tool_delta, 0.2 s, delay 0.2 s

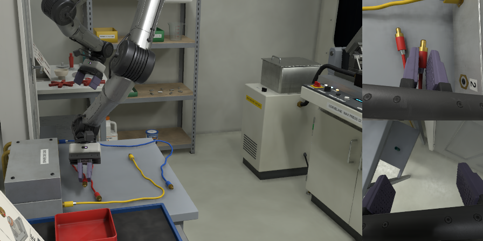R -403 471 1851, -38 81 -45, -77 0 64, 94. L -281 608 1223, 10 70 -71, -99 0 -14, 15. Base. Camera 666, 1 32 95, 100 -3 0

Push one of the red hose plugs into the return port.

R500500500 L444497440475500524487
